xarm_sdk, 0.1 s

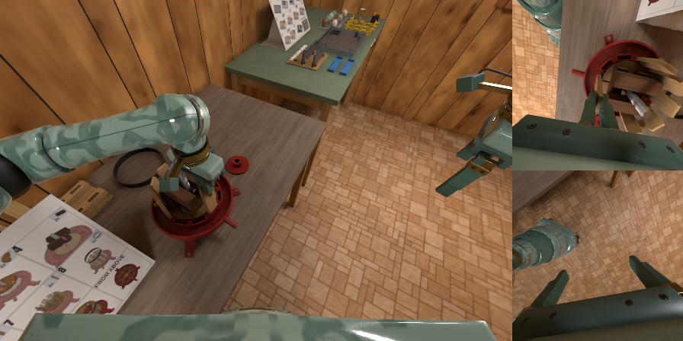R 365 -371 323, 1 1 -100, 70 -71 0, 110. L 396 129 201, -1 0 -100, 49 87 0, 9. Base. Camera 126 1 629, 61 1 -80, 1 -100 0
right.set_servo_cartesian([365.1, -371.2, 322.8, 179.9, -0.7, 44.8])
right.set_gripper_position(850)
left.set_servo_cartesian([396.3, 128.7, 201.5, -179.7, -0.4, 150.3])
left.set_gripper_position(67)
base.move(0.0, 0.0, 0.0)

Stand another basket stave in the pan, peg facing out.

right.set_servo_cartesian([364.9, -370.9, 323.2, 179.9, -0.7, 44.8])
left.set_servo_cartesian([397.0, 128.5, 188.0, -179.8, -0.2, 150.4])
left.set_gripper_position(0)
